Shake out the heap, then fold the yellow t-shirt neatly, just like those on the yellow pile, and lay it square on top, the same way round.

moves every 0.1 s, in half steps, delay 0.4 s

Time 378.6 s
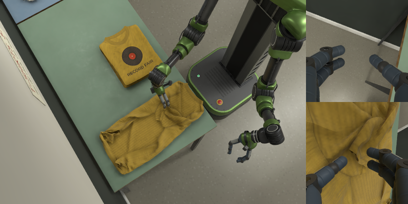C573 R513966387530577443535436432031t500475645i512524647m488524647e555921475 L599919304456573448423500564040t500529645i512473647m488472647e646930391

R510508488505490502500
R510504488
R513504489
R514504491
R512502491
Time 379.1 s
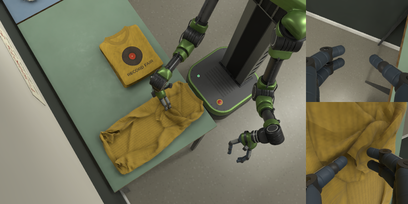C573 R514969384532580450544440433031t500475645i512524647m488524647e554918471 L599919304456573448423500564040t500529645i512473647m488472647e646930391

R512500491
R508500493
hold
hold
hold
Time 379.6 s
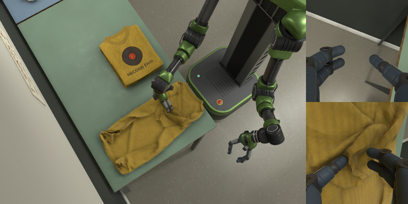C573 R517970381533581452545441433031t500475645i512524647m488524647e555916468 L599919304456573448423500564040t500529645i512473647m488472647e646930391

hold
Rt500502500i500498500m500498500
Rt500505500i500495500m500495500
Ri500495500
Rt500505500i500495500m500495500
Rt500505500i500495500m500495500
Rt500505500i500495500m500495500
